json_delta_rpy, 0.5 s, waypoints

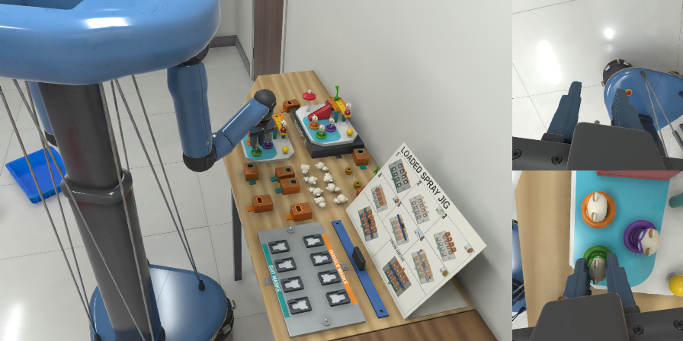R 412 -339 866, 21 15 -97, 59 -81 0, 22. L 389 399 860, 0 0 -100, 4 -100 0, 37. Base. Camera -948 -574 1894, 75 13 -64, 18 -98 1

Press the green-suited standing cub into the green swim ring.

{"right": {"position": {"x": -0.8, "y": -0.2, "z": -14.3}, "rotation": {"roll": 0.0, "pitch": 0.1, "yaw": 0.0}, "grip": 0.00}, "left": {"position": {"x": 0.1, "y": -0.1, "z": -0.2}}}
